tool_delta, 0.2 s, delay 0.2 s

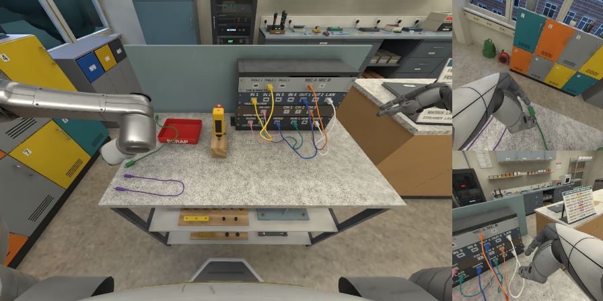R 467 248 386, -45 77 45, 71 0 71, 14, tips 15 29 134, 16 72 136, 7 47 80, -11 43 71. L -357 392 368, -23 67 71, 85 -21 48, 15, tips 15 -29 134, 17 -73 135, 7 -47 80, -11 -43 71. Base. Head 0 48. Camera 1411, 0 74 67, 100 0 0

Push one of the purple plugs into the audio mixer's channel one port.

R499501500500500500501t500500500i500499500m500500499r500500500 L443504508555503467501t500500500i500500500m500500500r500500499 E500499
